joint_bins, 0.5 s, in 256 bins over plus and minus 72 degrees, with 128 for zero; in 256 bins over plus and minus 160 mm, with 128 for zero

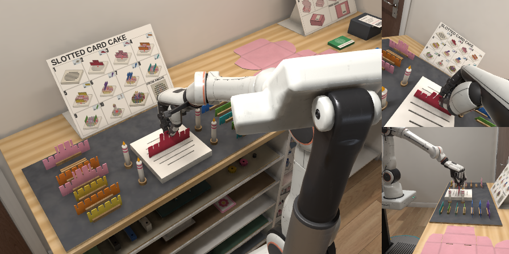R joints 1 -3 123 15 21 -26, 615 46 111, 10 7 -99, 99 8 11, 0, tips 21 57 176, 33 73 178, 9 75 177, -14 61 80, -31 60 72. Torso joints 440. Base. Camera -227 401 914, 67 -34 -66, -49 -87 -4

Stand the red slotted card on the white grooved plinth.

126 128 129 119 125 137 0 128 128 128 128 128 128 128 128 128 128 128 128 128 128 128 128 128 128 128
